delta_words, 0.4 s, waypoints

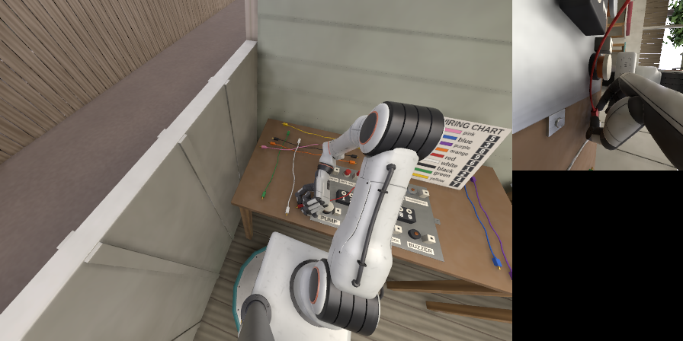R 194 740 292, -73 65 -22, 29 0 -96, 6, tips 28 46 156, 25 85 157, 9 62 105, -14 57 94, -30 55 85. Base. Head 22 56. Camera 750, 0 83 55, 100 0 0

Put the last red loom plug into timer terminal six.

R up 17 tipaway 0 open 2t498499499i499503500m500500500r500500500l500500500 B500500500
